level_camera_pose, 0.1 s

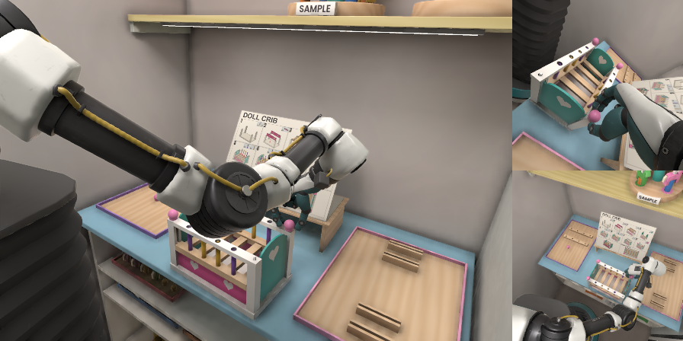R 95 421 659, -1 100 0, -88 -1 47, 30, tips 15 24 125, 24 69 125, 6 69 125, -10 40 66, -21 39 59. Base. Camera 601, 1 40 92, 100 -3 0
R524605415499600500412499547030t500500500i500500500m500500500r500500500l500500500 B500500500

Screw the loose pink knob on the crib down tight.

R524606415499600500412499548020t500506500i500496500m500495500l500500499
